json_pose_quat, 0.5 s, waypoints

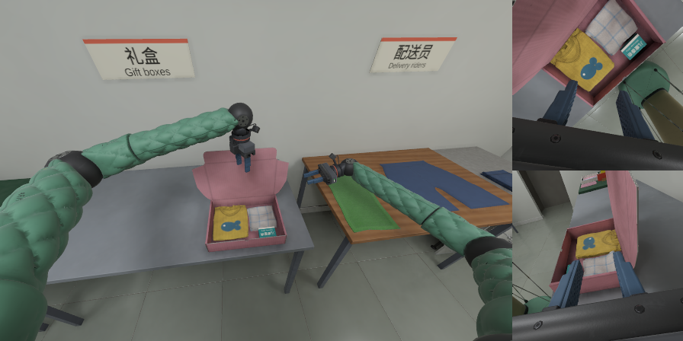R 771 -320 251, -4 97 -25, 100 4 0, 41. L 721 -2 392, 0 0 -100, -85 -53 0, 52. Base. Camera 151 -11 819, 78 -6 -63, -8 -100 0
{"right": {"position": [0.771, -0.320, 0.251], "rotation": [0.442, -0.548, -0.572, -0.421], "gripper": 0.041}, "left": {"position": [0.721, -0.002, 0.392], "rotation": [0.000, -0.875, 0.484, -0.001], "gripper": 0.052}, "base": [0.000, 0.000, 0.000]}

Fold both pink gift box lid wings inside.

{"right": {"position": [0.816, -0.307, 0.233], "rotation": [0.440, -0.549, -0.572, -0.422]}, "left": {"position": [0.774, 0.015, 0.448], "rotation": [0.001, -0.776, 0.631, -0.002], "gripper": 0.042}}
